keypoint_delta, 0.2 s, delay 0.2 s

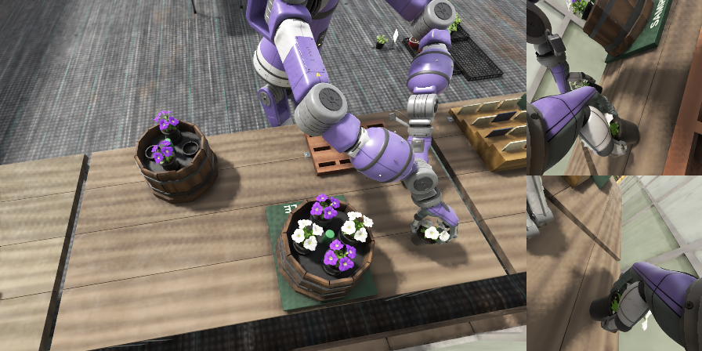R 450 753 254, -7 93 -37, 98 0 -20, 46, tips 15 14 124, 21 73 125, 4 77 125, -12 72 122. L 472 770 463, 35 93 -14, 36 0 93, 48, tips 16 -14 124, 21 -76 125, 4 -78 125, -13 -72 122. Base. Camera 838, -2 86 51, 100 3 0

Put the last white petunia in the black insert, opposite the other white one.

R500500500515500497485500503t499508499i500494499m500498500r500498499 L500481500496501487506501514t500492499i500504500m500502499r500501500 B500500500
